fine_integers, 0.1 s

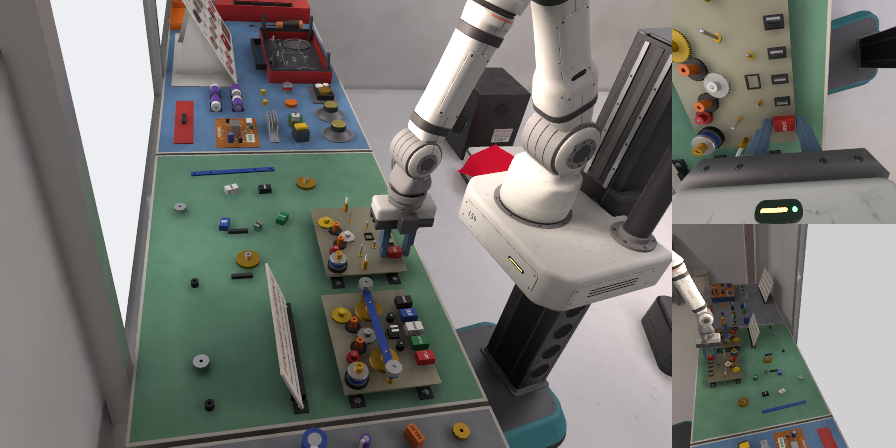R 389 9 46, -1 0 -100, -98 19 1, 35. Base. Camera 852 659 730, -35 -69 -63, -92 37 10
38878,876,4570,19886,-24173,-137,3535,0,0,0

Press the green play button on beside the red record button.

38875,876,4592,19891,-24182,-149,4235,-9,0,-1
